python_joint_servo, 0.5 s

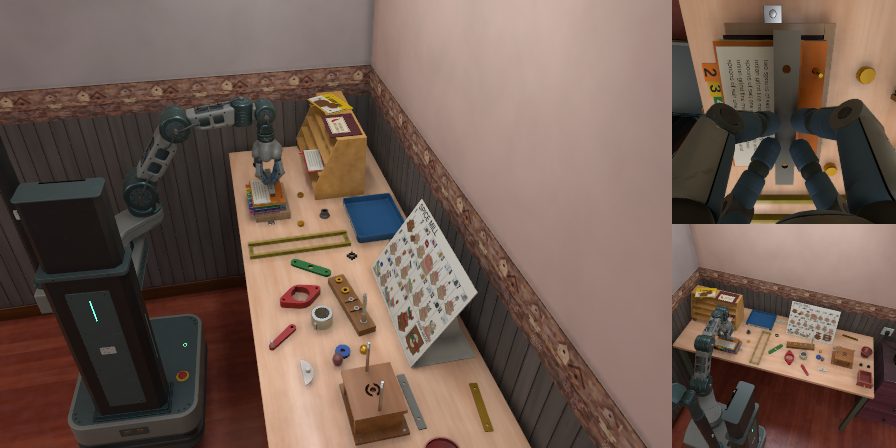R joints 47 36 26 69 1 84 48, 228 -555 118, 0 0 -100, -66 -75 0, 20, tips 0 -17 158, 22 0 158, 0 21 158, -18 0 158. Torso joints 440. Base. Camera -1438 -520 1184, 78 -13 -61, -16 -99 1
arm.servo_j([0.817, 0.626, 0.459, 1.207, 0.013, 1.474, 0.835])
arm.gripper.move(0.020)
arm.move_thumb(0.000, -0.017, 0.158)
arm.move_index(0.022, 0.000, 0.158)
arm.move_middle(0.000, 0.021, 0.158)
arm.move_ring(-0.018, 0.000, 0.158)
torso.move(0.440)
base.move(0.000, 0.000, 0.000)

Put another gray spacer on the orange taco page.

arm.servo_j([0.902, 0.519, 0.571, 1.066, 0.096, 1.501, 0.763])
arm.gripper.move(0.005)
arm.move_thumb(0.000, -0.002, 0.149)
arm.move_index(-0.001, 0.000, 0.145)
arm.move_middle(0.000, -0.002, 0.145)
arm.move_ring(0.006, 0.000, 0.144)
